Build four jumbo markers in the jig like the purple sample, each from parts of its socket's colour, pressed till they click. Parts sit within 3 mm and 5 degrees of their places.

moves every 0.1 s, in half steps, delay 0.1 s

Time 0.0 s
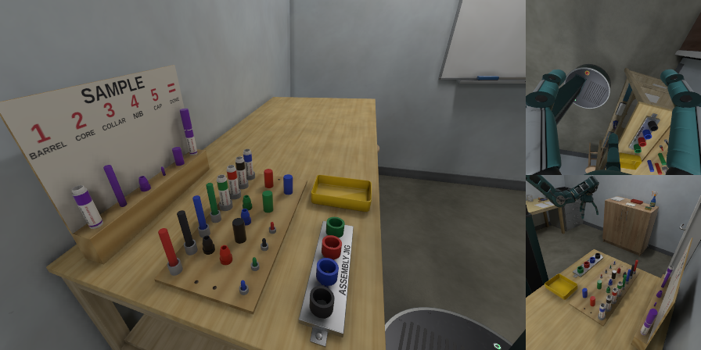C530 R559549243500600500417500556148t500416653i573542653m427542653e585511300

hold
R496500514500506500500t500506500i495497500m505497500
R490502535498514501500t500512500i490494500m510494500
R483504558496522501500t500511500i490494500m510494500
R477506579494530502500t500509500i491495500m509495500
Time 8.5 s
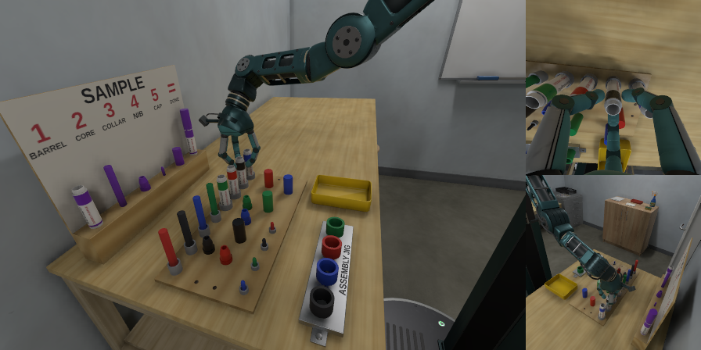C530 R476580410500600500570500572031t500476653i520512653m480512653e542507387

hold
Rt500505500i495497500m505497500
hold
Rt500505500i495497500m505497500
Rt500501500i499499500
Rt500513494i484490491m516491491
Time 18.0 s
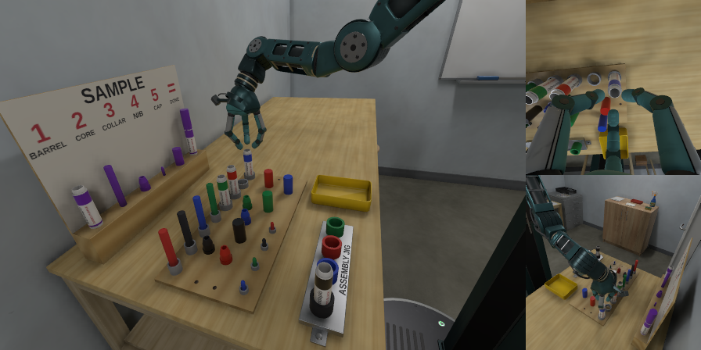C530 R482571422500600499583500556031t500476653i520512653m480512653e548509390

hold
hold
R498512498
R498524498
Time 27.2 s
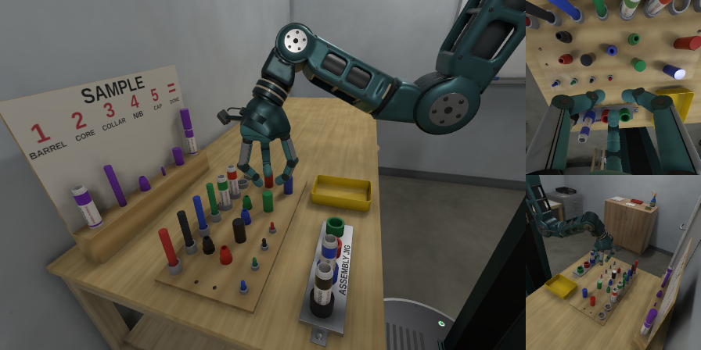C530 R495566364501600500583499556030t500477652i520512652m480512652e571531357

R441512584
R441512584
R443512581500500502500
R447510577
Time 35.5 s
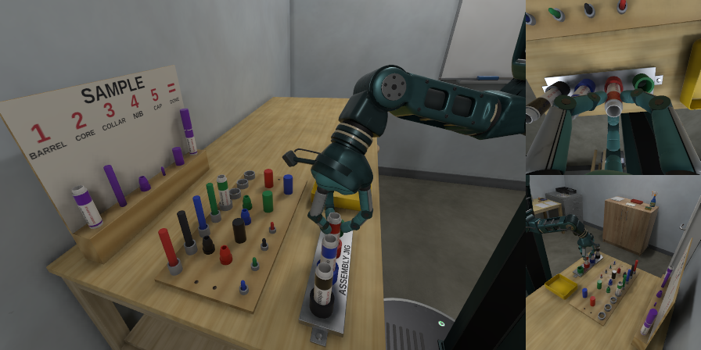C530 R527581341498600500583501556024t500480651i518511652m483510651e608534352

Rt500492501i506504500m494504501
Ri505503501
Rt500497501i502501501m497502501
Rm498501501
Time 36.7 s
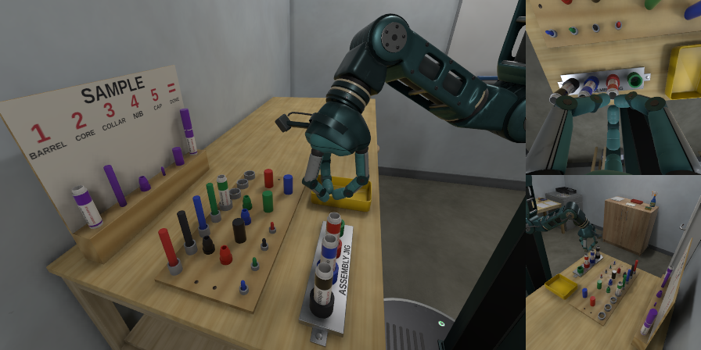C530 R523564344498600500583501556013t500483650i511506648m488507648e600534352

R421500557
R417508560
R419512560
R419512562
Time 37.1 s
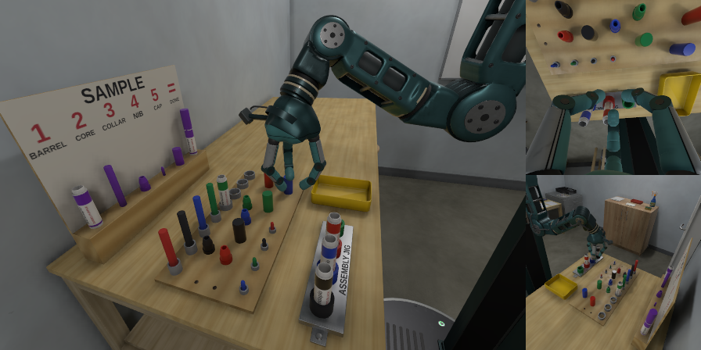C530 R506564356499600500583500556030t500477653i520512653m479512653e583534354

R419514560
R419514560500500500500
R419514560
R419514560
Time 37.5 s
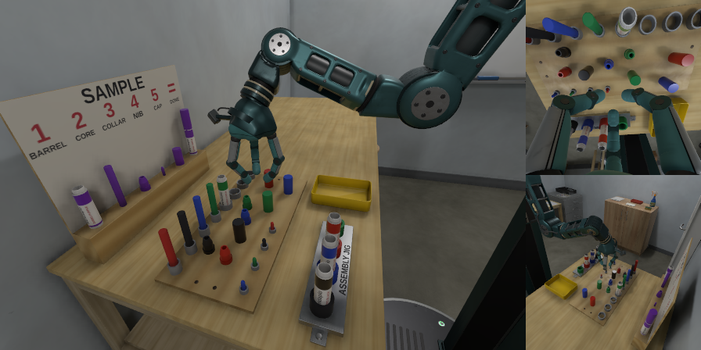C530 R489567369500600500583500556031t500477653i520512653m479512653e566529360

R423514557
R428512553
R440510544
R457506530
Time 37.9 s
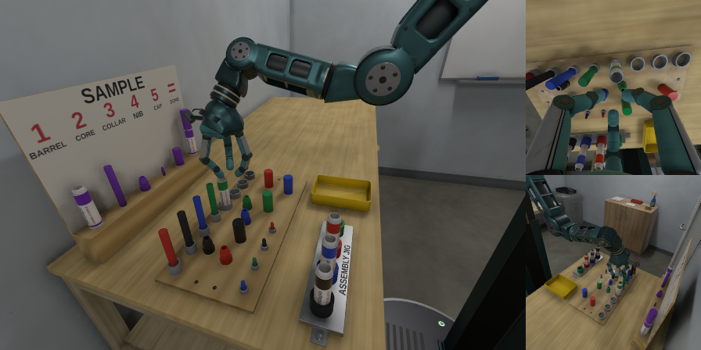C530 R472570381500600500583500556031t500477653i520512653m479512653e550520368

R476504518
R491502507
hold
hold
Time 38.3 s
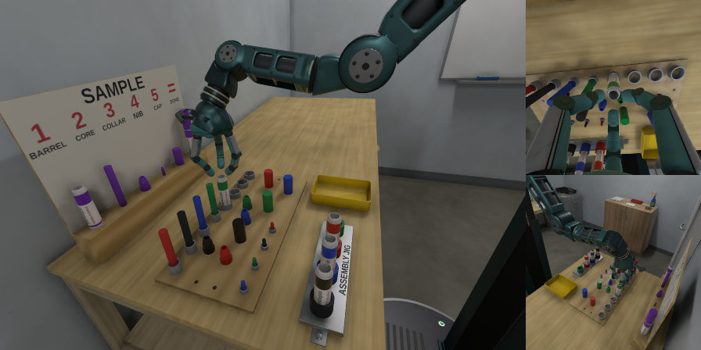C530 R467571385500600500583500556031t500477653i520512653m479512653e544515371

R500512500
R500524500
R500534500
R500538500
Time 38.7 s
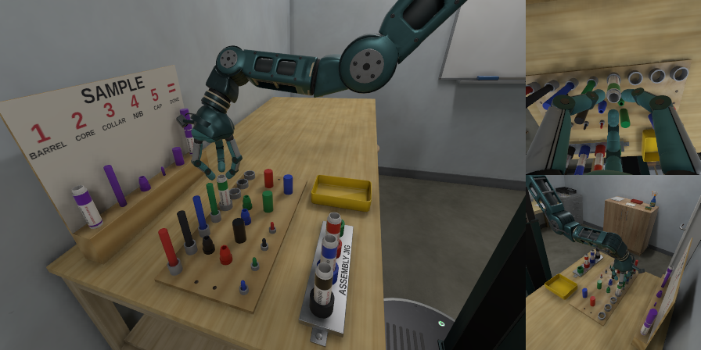C530 R467574385500600500583500556031t500477653i520512653m479512653e544515371

R500532500
R500522500
R500510500500500500500
hold
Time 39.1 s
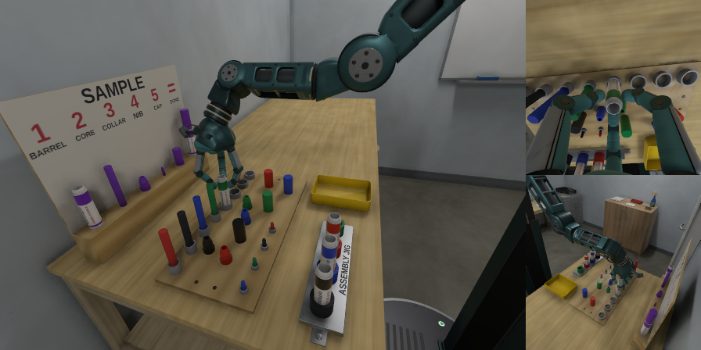C530 R467580385500600500583500556031t500477653i520512653m479512653e543515371

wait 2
Rt500506500i495497500m504497500
hold
Rt500506500i495497500m505497500
Rt500501499i499499499m505497499
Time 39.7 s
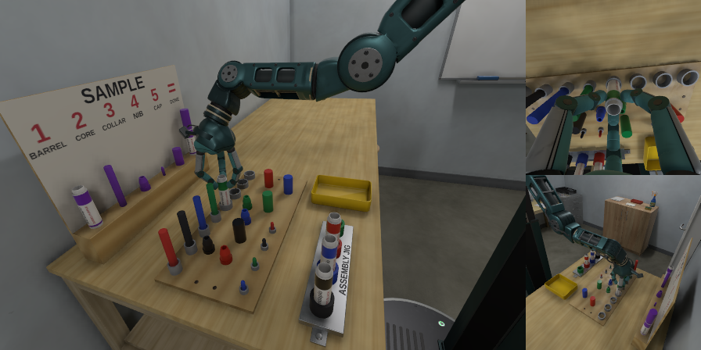C530 R467580385500600500583500556024t500480653i518510653m482510653e543515371

Rt500508496i490494495m509495496
Rt500521489i474485483m524486485
Rt500526485i468482477m529483478
Rt500525486
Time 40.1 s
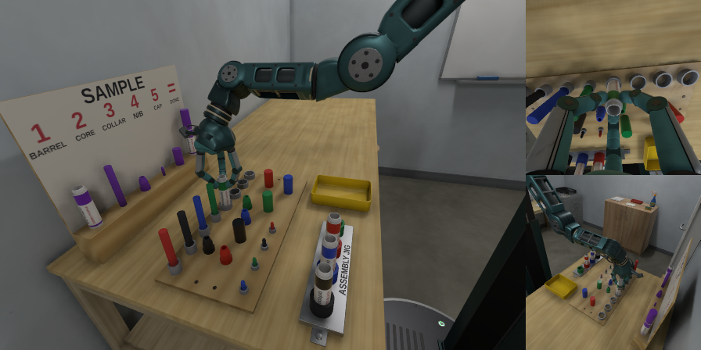C530 R467580385500600500583500556020t500482652i516509653m484509652e543515371

R500488500m528484479
R500470500m528484480
R508450495
R521434490
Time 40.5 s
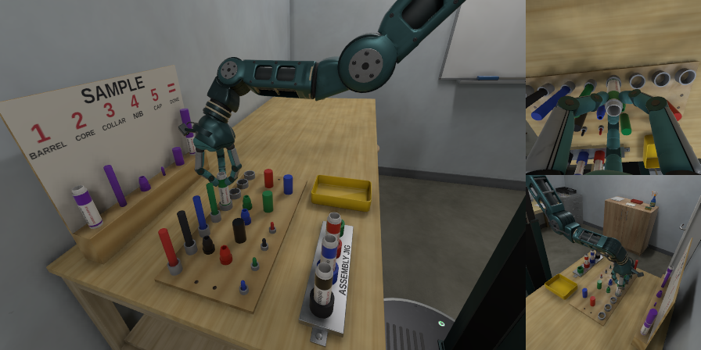C530 R467578385500600500583500556019t500483652i516509652m485509652e544515371

R543436482t500525485i468481476m530483478
R568452470t500528483i465480472m533481474
R585472462500500498500t500531480i462478468m536479470
R593490457t500532478i461477465m537479467
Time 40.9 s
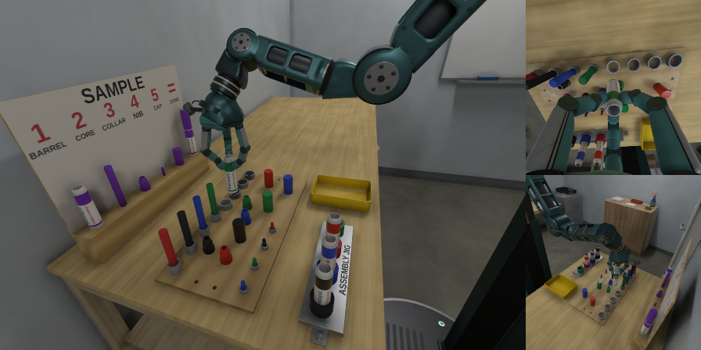C530 R476565381499600500583501556019t500483652i516509652m485509652e552521368

R595502457
R595510457t500532479
R593514457
R593516457
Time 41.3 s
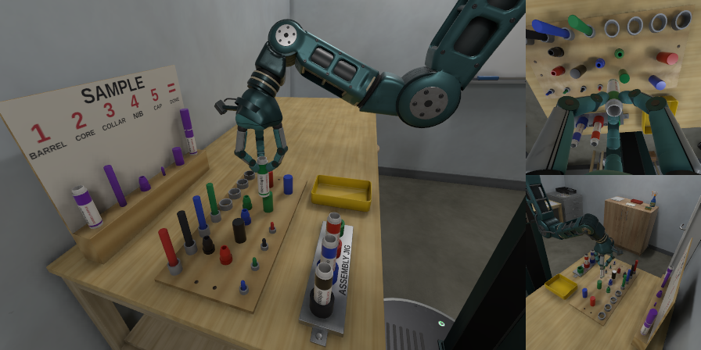C530 R496564372499600500583500556018t500484652i515509652m485509651e569530361

R593516457
R593516459
R591516460t500530481i463478469m535480471
R585516462t500524486i469481476m529483478
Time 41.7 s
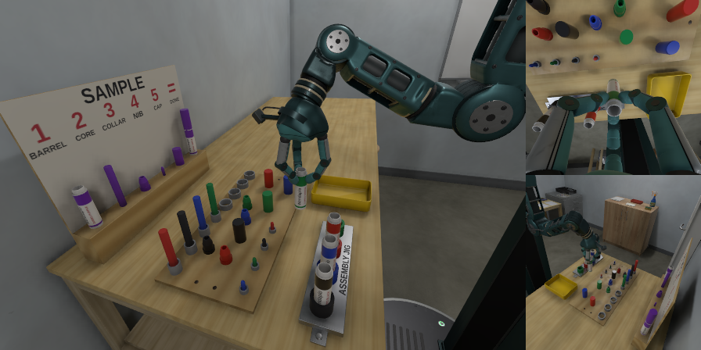C530 R517567363500600500583500556018t500484652i515509652m485509651e590534353

R570514470t500523487i470482478m528484480
R548510478i470482478
R529506487i470482478
R512502495
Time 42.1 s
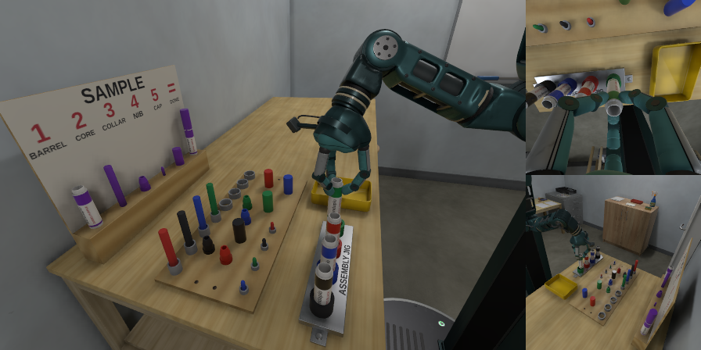C530 R532570356500600500583500556019t500483652i516509652m485509652e607534348

hold
hold
hold
hold
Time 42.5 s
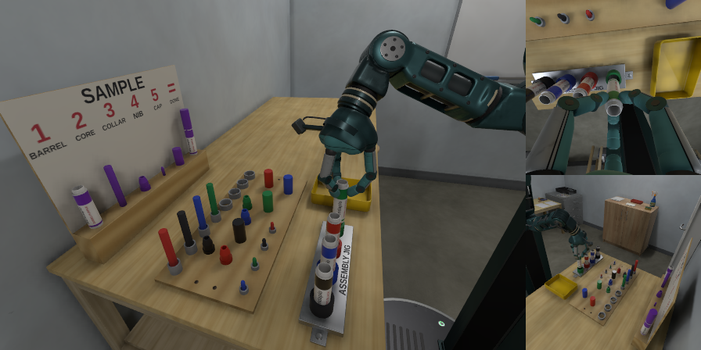C530 R533570355500600500583500556019t500483652i516509652m485509652e608533348

R496500502502500500500
R494500503
R494502503
R498508500
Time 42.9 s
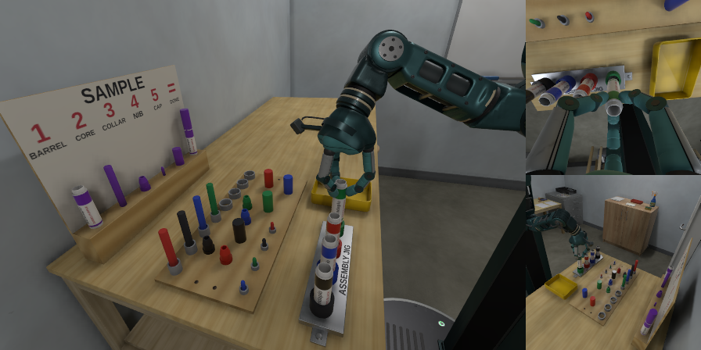C530 R533571355500600501583499556019t500483652i516509652m485509652e608533348

R500514500
R502520500
R500526500
R500532500
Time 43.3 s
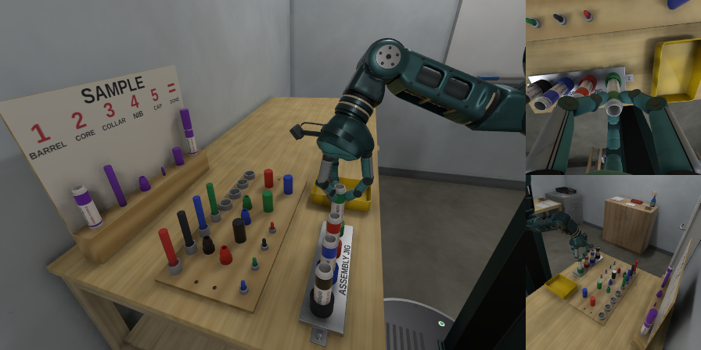C530 R533574355500600501583499556019t500483652i516509652m485509652e608533348

R500528500
R500522500
R502520500
R502520500
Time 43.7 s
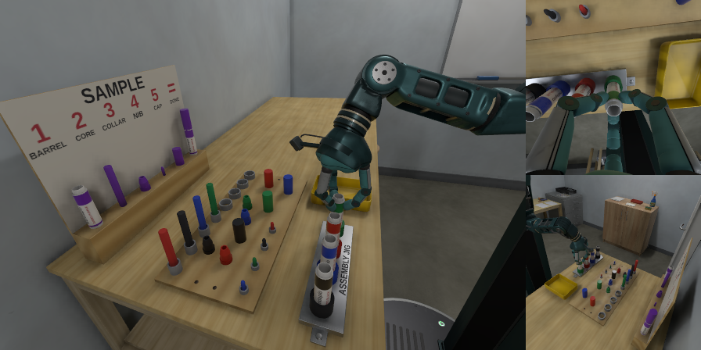C530 R532580355500600501583500556019t500483652i516509652m485509652e610533348

R504524500t500525486i469481476m530483478
R504528500t500528482i465480472m533481474
R504528500t500531480i462478468m536479470
Rt500532478i461478466m537479468
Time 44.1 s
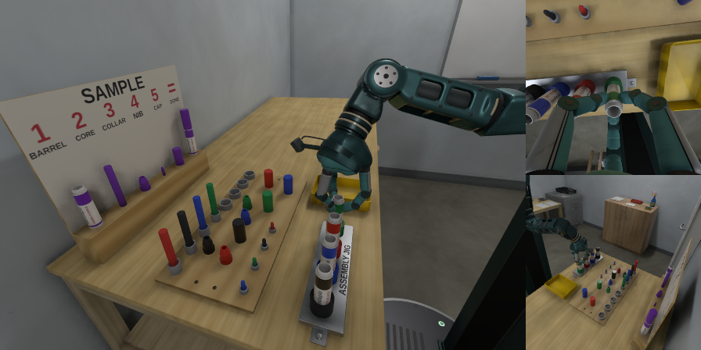C530 R532581355498600501583501556018t500484651i515509651m485509651e610533347

Rt500532479
Rm537479469
R504524500t500525486i469482478m530483479
R504514500t500509496i488493494m511493495
R502502500t500499500i500500501m500500501
R502502500t500499500i501500500m499500500
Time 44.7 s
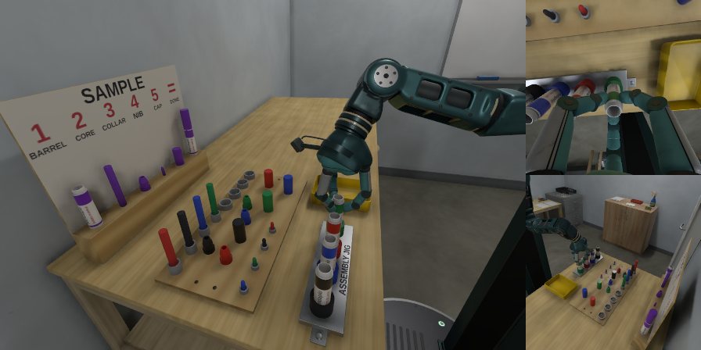C530 R532580355499600501583500556020t500482652i516509652m484509651e610533347

Rt500499500i501500500m499501500
R502502500t500499499i501501499m499501499
Rt500495500i505503500m496503500
Rt500492500i507504500m494504501
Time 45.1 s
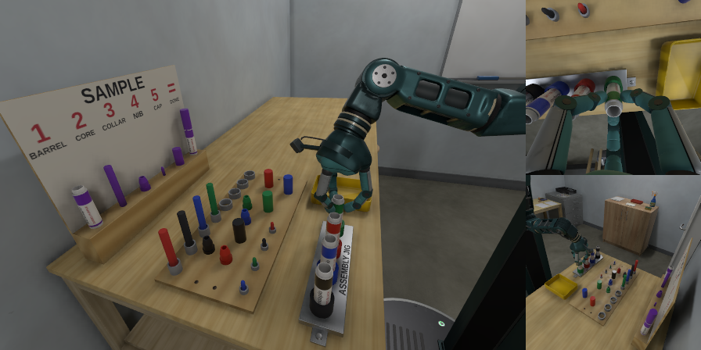C530 R533581355500600501583500556025t500480652i518511652m482510651e610533347

Rt500492501
Rt500496501i503502500
hold
R500496500t500502500i498499500m502499500
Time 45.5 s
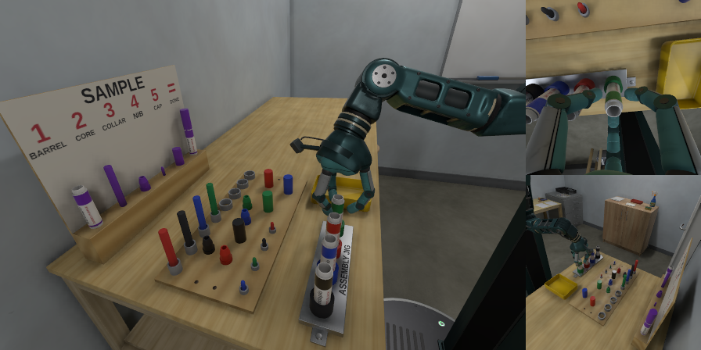C530 R533581355500600501583499556039t500472652i524514652m477513652e610533347

R500478500t500505500i496498500m504498500
R500456500t500505500
R498438500t500505500i496498500m504498500
R492430499t500504500i496498500
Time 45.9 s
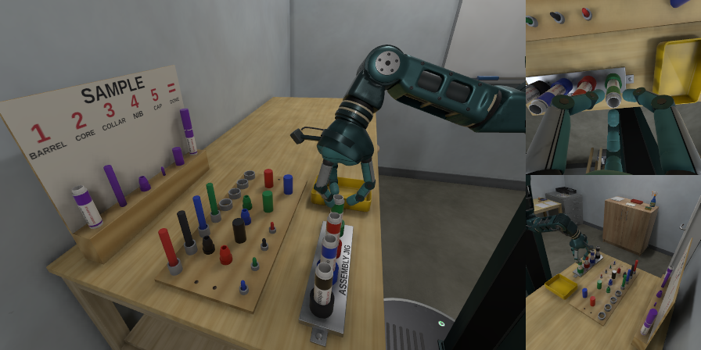C530 R533574355500600501583500556031t500477653i521512652m480512652e609533348

R470440497t500508497i490494496m509495496
R445458495t500501500i499499500m501499500
R419480491i500500501
R401494489
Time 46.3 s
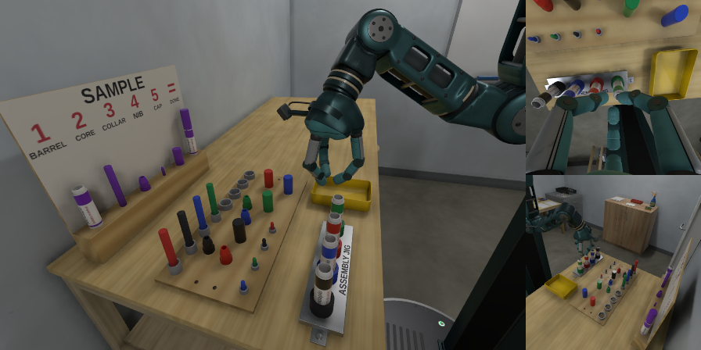C530 R524563355500600501583500556019t500482651i516509651m485509651e599534351

R392502488
R392508488
R394510488
R397510489
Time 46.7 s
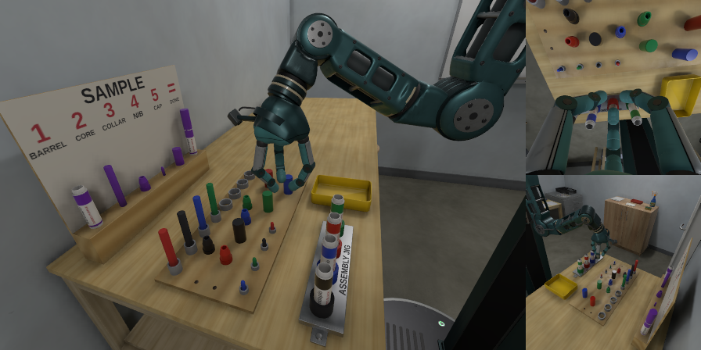C530 R501564352501600501583499556023t500480652i517510653m483510652e578533354

R395512490
R395512490
R395512490498500502500
R395512490
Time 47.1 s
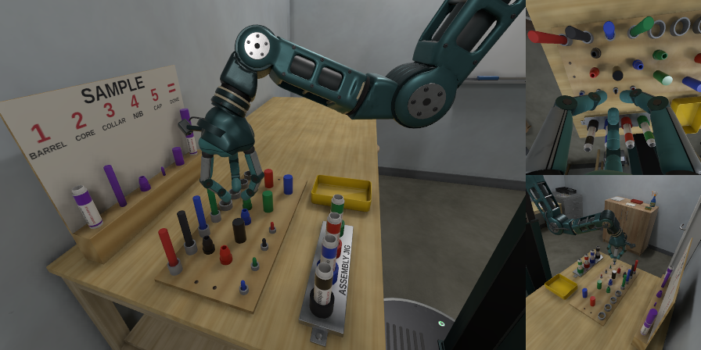C530 R478566349501600501583499556023t500480652i517510653m483510652e558526354

R401512489
R411510490
R431508494
R453504496
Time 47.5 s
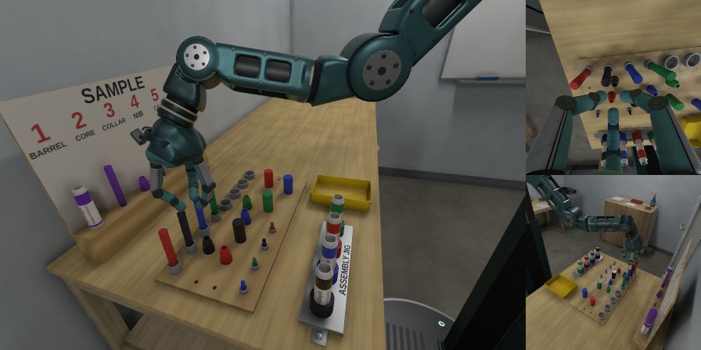C530 R458568347501600500583499556023t500480652i517510653m483510652e539515354

R478504500
R494502501
hold
hold
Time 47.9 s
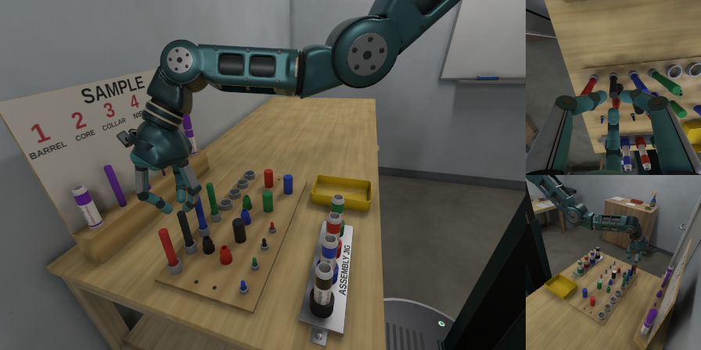C530 R453568347500600500583500556023t500480652i517510653m483510652e534509354

R500514500
R500526500
R500528500
R500524500
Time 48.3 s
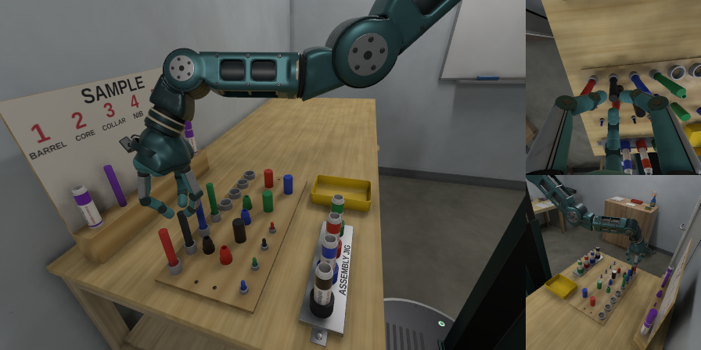C530 R453573347500600500583500556023t500480652i517510653m483510652e534509354

R500514502
hold
R500500500
hold
Rt500503500i497498500m502499500
Rt500505500i495497500m504498500
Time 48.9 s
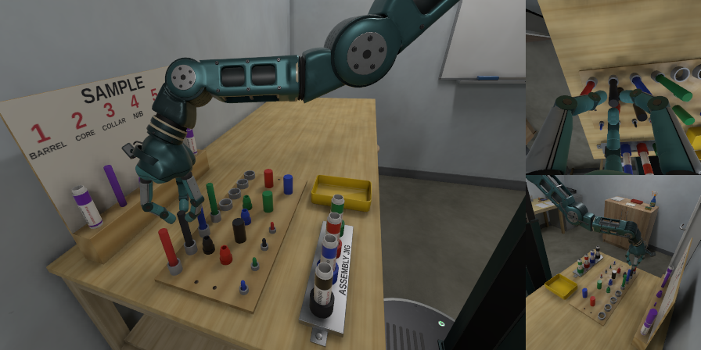C530 R453575347500600500583500556023t500480652i517510653m483510652e533509354

Rt500505500
Rt500505500i495497500m504498500
Rt500505500i495497500m504498500
Rt500500499i499500499m504498500
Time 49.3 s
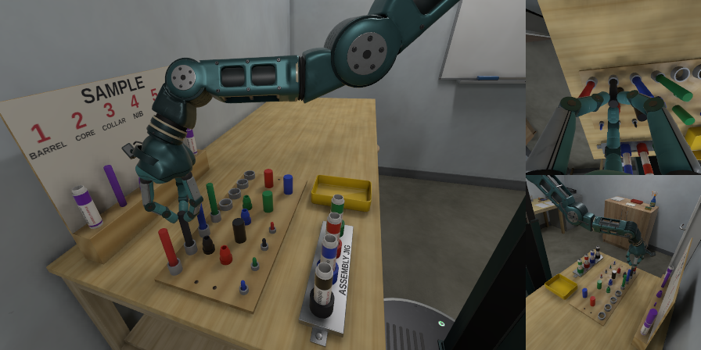C530 R453575347500600500583500556014t500485653i513508653m486508652e533509354

Rt500503498i495497497m503498498
Rt500509495i488493493m509495494
Rt500511495i486492492m511494493
hold
R500496500
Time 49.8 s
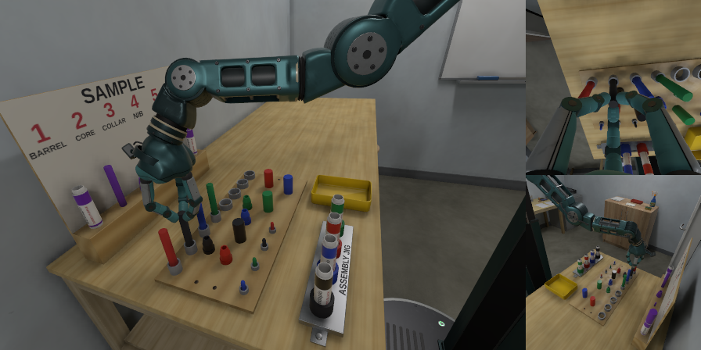C530 R453575347500600500583500556011t500486652i512507653m488507652e533509354

R500478500t500509496i488493493
R502454500
R506428497
R515412491500498500500
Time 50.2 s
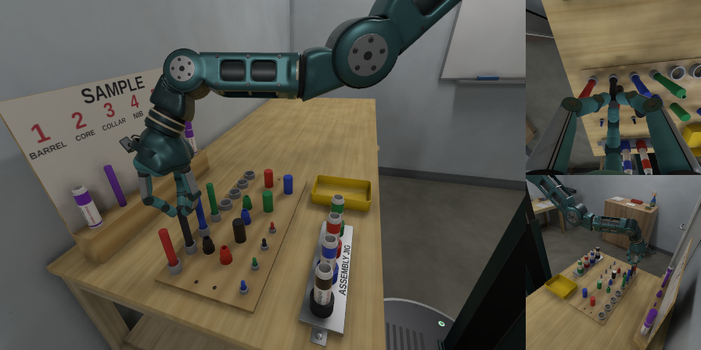C530 R453570347500600500583500556011t500486652i512507653m488507652e534510354

R538416478500496500500t500510496i487492493
R563432466500494498500t500511495i485491492m512493493
R580452457500492498500t500512494i484490490m514492492
R590468450500492498500t500513493i483490489m515491491
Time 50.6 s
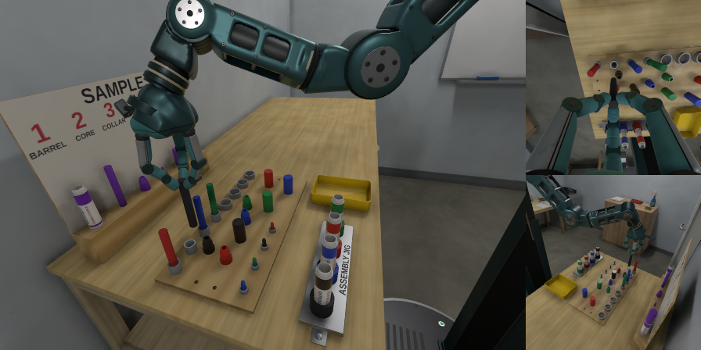C530 R461553342499600500581500558011t500487652i512507653m488507652e539514352

R594482447500490498500
R596492447500490498500
R596498447500490498500
R596500447500492498500
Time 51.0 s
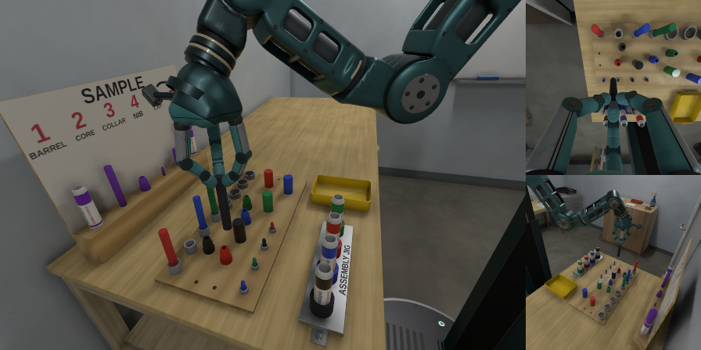C530 R481547332499600500577501563010t500487652i512507652m488507652e552523348

R596500447500492498500
R596502447500490498500
R590502450500490498500
R582500454500492498500
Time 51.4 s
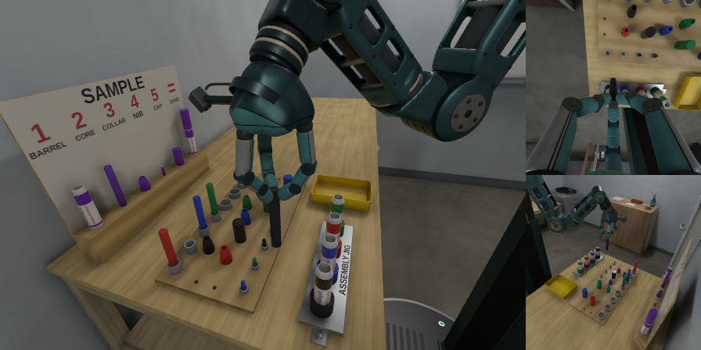C530 R504547319499600500572500569010t500487652i512507652m488507652e569530344

R563500466500494498500
R542500476t500511495i486491492m512493493
R519500488498498498500t500509496i487492493m511494494
Ri488492493m510494494
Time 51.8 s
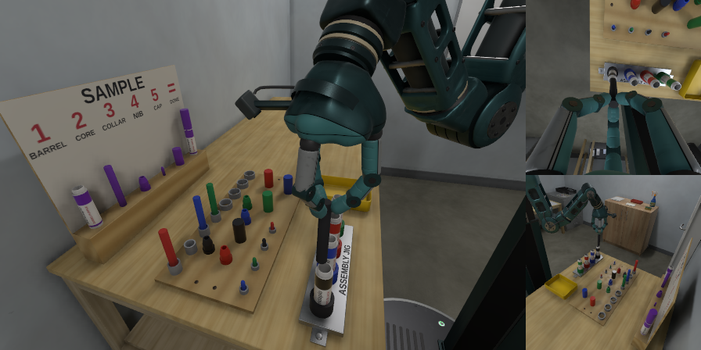C530 R516547312499600501570500572010t500487652i512507653m488507652e575532344

R498500500i488492493
Ri488492493
R500500500
hold
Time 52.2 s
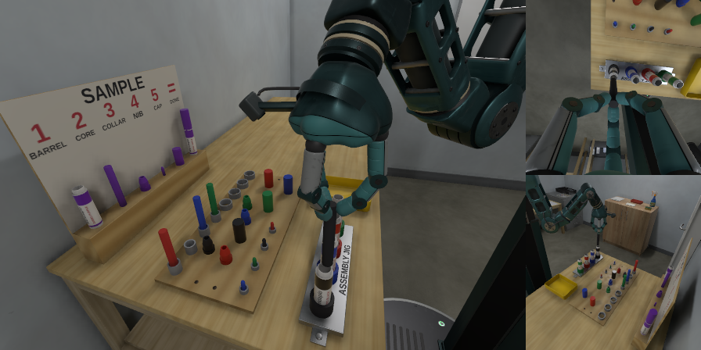C530 R517547312500600500569500572011t500487652i512507653m488507652e576532344

hold
R500504500502500502500
R500508502502500504500
R500514502500500504500
R500520500
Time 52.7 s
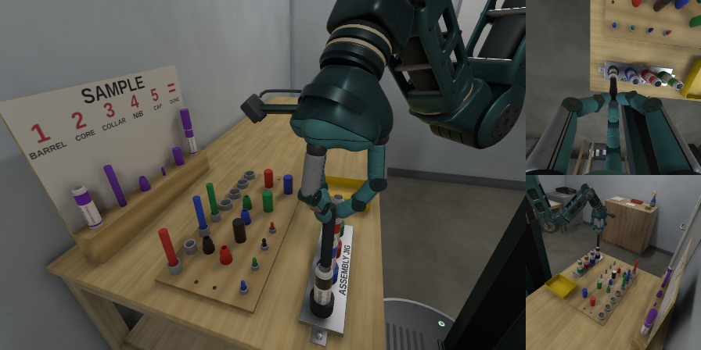C530 R516549312498600501569501572011t500487652i512507653m488507652e577532344

R500534500
R500550500
R502564500
R500572500
